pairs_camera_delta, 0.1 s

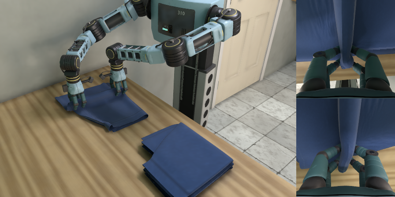R -327 31 1294, 1 83 56, 54 46 -70, 4, tips 19 -7 130, 19 13 131, -19 8 131, -19 -12 131. L -145 -32 1382, 1 83 56, -51 -48 72, 4, tips 19 11 128, 19 -9 128, -19 -11 128, -19 6 128. Base. Camera 778, -1 -83 -56

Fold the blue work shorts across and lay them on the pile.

R: position x=+0 y=-15 z=-10 rotation rx=+0.1 ry=+0.1 rz=+0.0 grip=-4 thumb thumb_x=+0 thumb_y=+29 thumb_z=-21 index index_x=+0 index_y=-42 index_z=-35 middle middle_x=+0 middle_y=-44 middle_z=-39 ring ring_x=+0 ring_y=+43 ring_z=-35 | L: position x=+0 y=-15 z=-9 rotation rx=+0.0 ry=+0.0 rz=-0.1 grip=-4 thumb thumb_x=+0 thumb_y=-26 thumb_z=-16 index index_x=+0 index_y=+36 index_z=-28 middle middle_x=+0 middle_y=+36 middle_z=-27 ring ring_x=+0 ring_y=-34 ring_z=-29 | base forward=+0 left=+0 turn_left=+0.0
